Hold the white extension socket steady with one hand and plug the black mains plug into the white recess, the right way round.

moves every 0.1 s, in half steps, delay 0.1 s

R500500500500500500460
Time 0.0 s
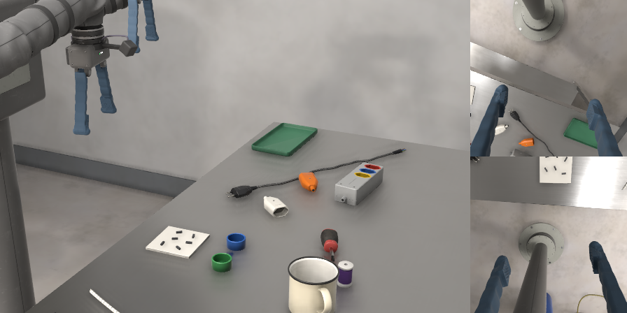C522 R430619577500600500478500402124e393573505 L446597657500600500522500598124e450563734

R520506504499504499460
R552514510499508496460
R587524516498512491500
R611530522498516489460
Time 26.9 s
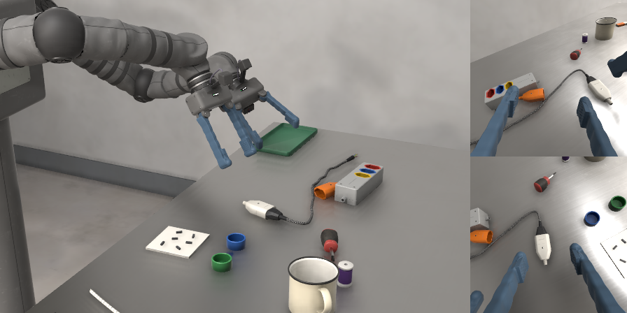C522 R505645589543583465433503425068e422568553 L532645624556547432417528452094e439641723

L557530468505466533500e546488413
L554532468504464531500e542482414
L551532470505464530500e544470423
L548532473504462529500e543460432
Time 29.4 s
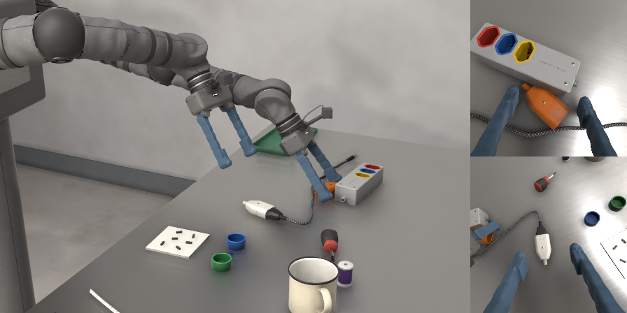C522 R505645589543583465433503425068e422568553 L562674610555581480466500406094e459613672

L500500500500500500469
hold
hold
hold
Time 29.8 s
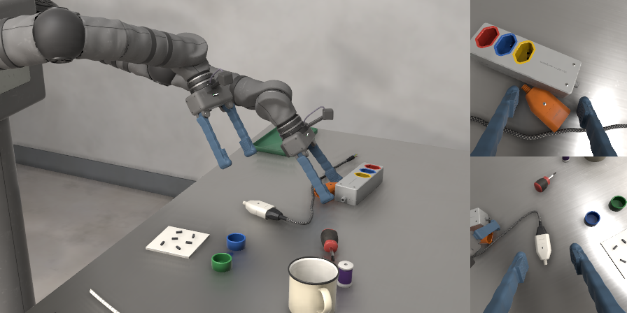C522 R505645589543583465434503425068e422568553 L562674610555581480466500406075e459613672

hold
hold
L500500500500500500493
L500500500500500500504
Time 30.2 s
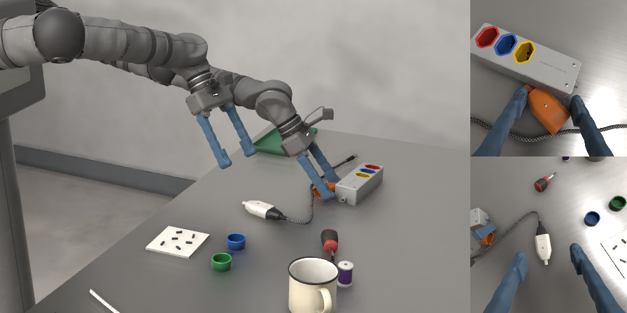C522 R505645589543583465434503425068e422568553 L562674610555581480466500406068e459613672

hold
hold
hold
hold
hold
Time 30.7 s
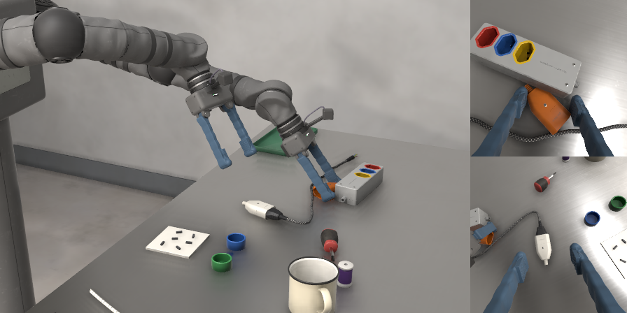C522 R505645589543583465434503425068e422568553 L562674610555581480466500406068e459613672

hold
L493478504500512500500
L483458508500522500500e515484565
L472448514500536500500e516482590
L465452515500544500500
L461462516499548501500
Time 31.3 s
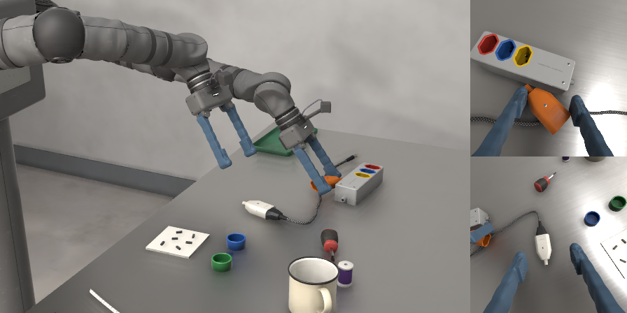C522 R505645589543583465434503425068e422568553 L559668611553581473454501411068e461611684

L459470518499550501500
L458478519499550501500
L458484519499550501500
L459488518499550501500
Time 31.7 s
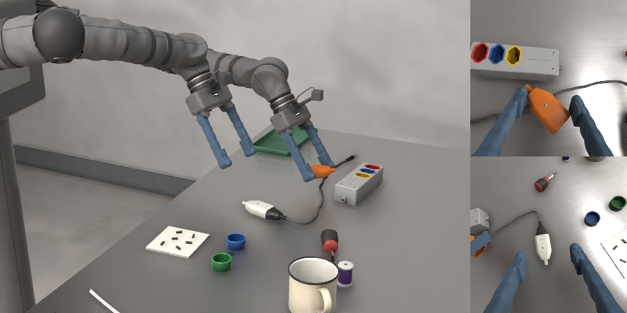C522 R505645589543583465434503425068e422568553 L552663614543581460431500428068e461611696

L459492518499550501500
L459496518500550500500
L458500519500550500500
L458502519500550500500
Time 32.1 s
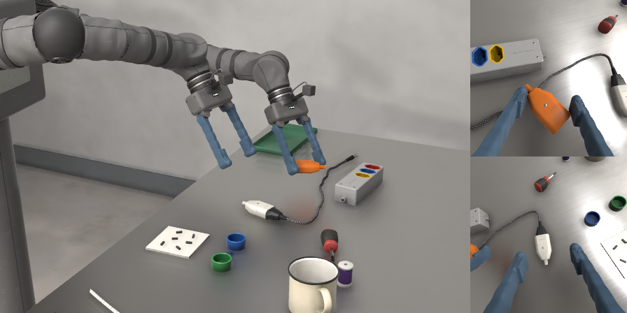C522 R505645589543583465434503425068e422568553 L545662617530581449413501450068e460610703

L458506519499550501500
L458510519499550501500
L458514519499550501500
L456520520500550500500
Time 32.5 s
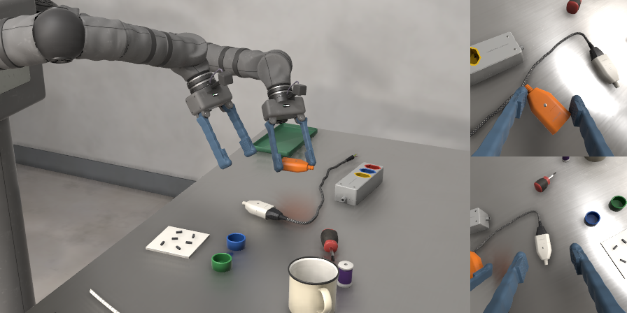C522 R505645589543583465434503425068e422568553 L538663620514581443403500477068e460610705

L459526520500548500500
L462532518500544500500
L465536515500538500500
L472540511501532501500
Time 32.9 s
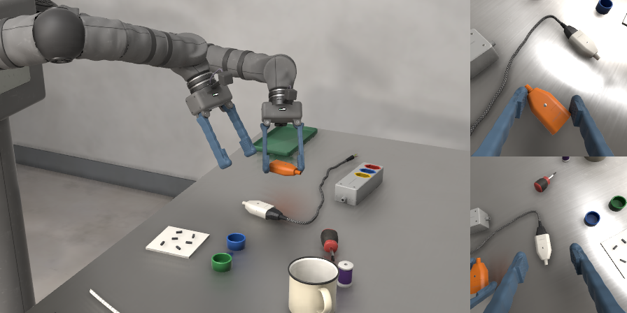C522 R505645589543583465434503425068e422568553 L532668624498581441400501504068e460610703

L480540510501524501500
L490530507
hold
hold
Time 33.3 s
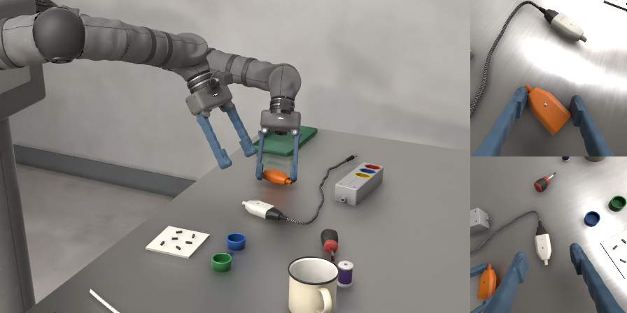C522 R505645589543583465433503425068e422568553 L528674625490581442402500517068e460611699

hold
hold
L500500500500500500522
hold
hold
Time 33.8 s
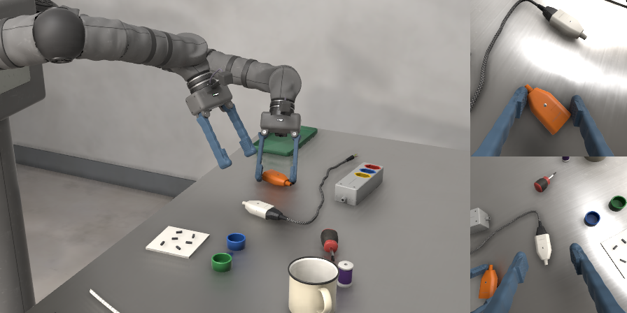C522 R505645589543583465434503425068e422568553 L528674625490581442402500518070e460611699

hold
L500500500500498500500
L501500501500486500500
L501502504501472499500
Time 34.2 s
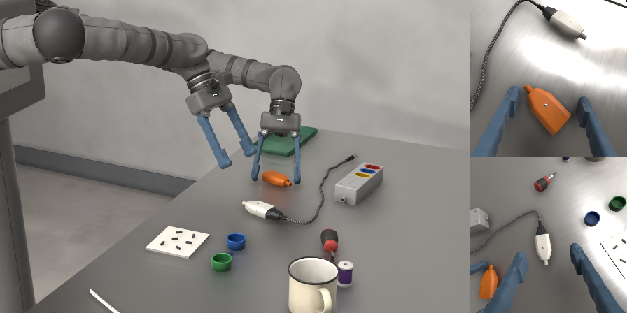C522 R505645589543583465434503425068e422568553 L528674625490581442402500517090e460611699

L501500504501462499500
L503498503500456500500
L503500503500454500500
L504498504499452499490
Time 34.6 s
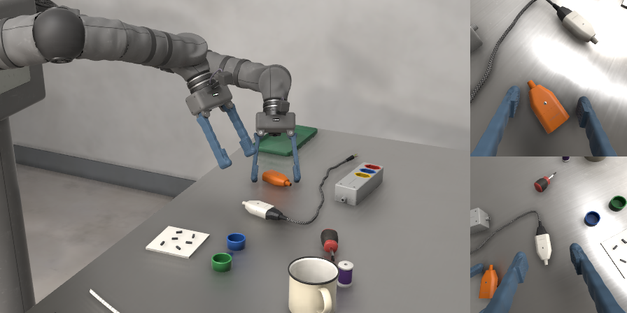C522 R505645589543583465434503425068e422568553 L529674626503581442400500495090e457615711

L503500506499452499500
L503498506497452500480
L501500504499454501500
L501500504500454500500e484516525
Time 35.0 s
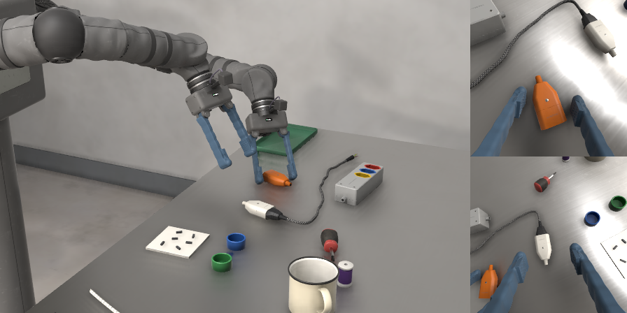C522 R505645589543583465434503425068e422568553 L529674627517581444404500471070e455617718

L501500504500458500500
L501498504499462499500
L503498503499474499500
hold
